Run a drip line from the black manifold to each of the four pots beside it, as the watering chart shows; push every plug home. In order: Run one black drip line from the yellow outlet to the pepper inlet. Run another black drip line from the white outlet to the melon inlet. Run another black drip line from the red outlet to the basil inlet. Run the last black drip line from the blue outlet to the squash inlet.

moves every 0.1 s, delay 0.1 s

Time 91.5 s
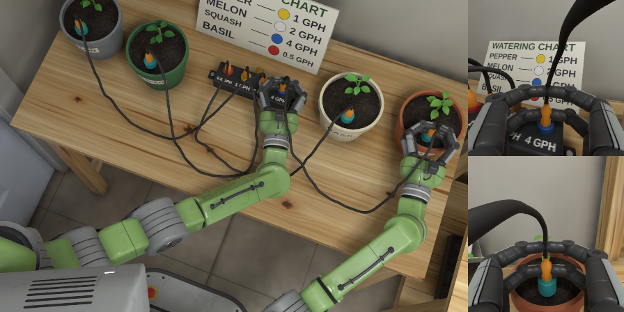C574 R611813358533495594594501467000t519491629i518507630m482512629r482488629e528822255 L530838396512498599599499488000t519508629i518494630m482489629r482512629e462807301

R499496500 L499496500
R498498500 L498498500
R498500500 L498501500
hold
hold
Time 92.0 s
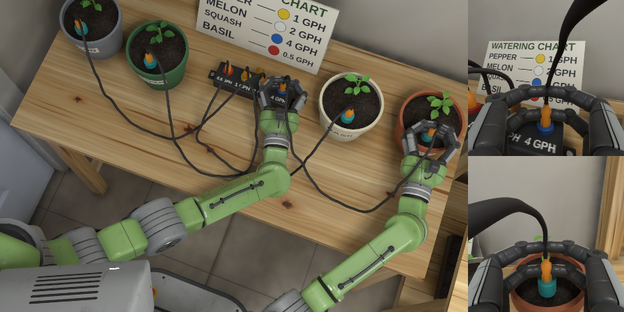C574 R611813359533496594594502467000t519491629i518507630m482512628r482488629e528822255 L530837397512499599599499488000t519508629i518494630m482488629r482512629e460807300

hold
hold
R499501500t499514490i500476481m500477485r500523484 Lt500486489i500524481m500524484r500476484
Rt499503497i500492493m500490495r500509494 Lt500496496i500509493m500511494r500489494
Rt500491501i500509500m500505501r500495501 L499502500t500507501i500493500m500498501r500502501
Rt500489502i500514501m500508502r500491502 Lt500509502i500488501m500494502r500505502
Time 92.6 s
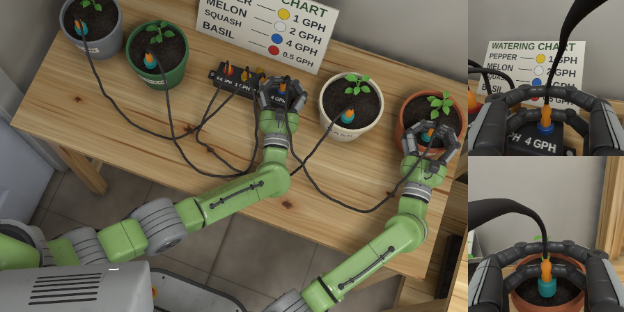C574 R611813359533496594594502467001t518490629i518507629m482513629r482487629e528822255 L530837397512499599599499488000t519509629i518494630m482488629r482513629e460807300

Rt500488502i500515501m500509502r500491502 Lt500509502i500486502m500493502r500505502
Rt500494501i500508501r500494501 Lt500508502i500492501r500504501
Rt500499500i500502500m500502500r500498500 Lt500503501i500498500m500498500r500502500
Lt500499500m500499500r500500499
R498497498m500499500r500501500 L498497499r500499500
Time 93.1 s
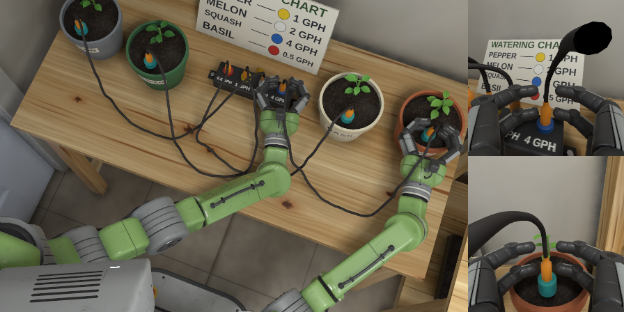C574 R611814359533496594594502467027t518479630i518521630m482521631r482479631e528822255 L530838397512499599599499488021t519519631i518482631m482482631r482519631e461807300

R498497499 L498496499
R498497496 L498497496m500501500
R496498492 L498498492
R494499485 L497499488
R491499479 L497499485
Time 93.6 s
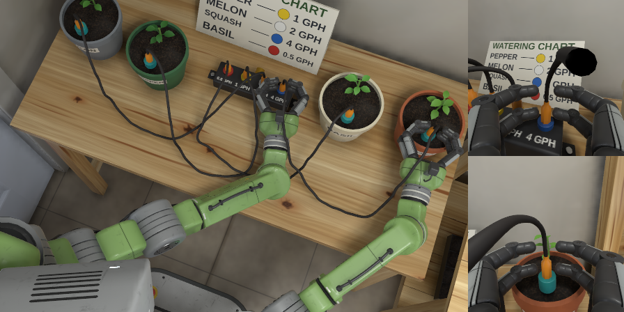C574 R610813357533496594594502467026t518479630i518521630m482521631r482480631e527822254 L530837395512499599599499488019t519518631i518482631m482483630r482518631e459807299

R492498482 L497499488
L498499494
hold
hold
hold
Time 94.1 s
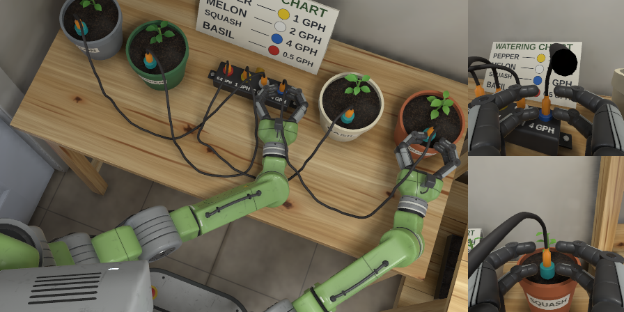C574 R608813351533496594594502467026t518479630i518521630m482521631r482480631e523824250 L529837391512499599599499488019t519518631i518482631m482483630r482518631e458809296

hold
L498498499
R499499498 L498498499
hold
L499499499
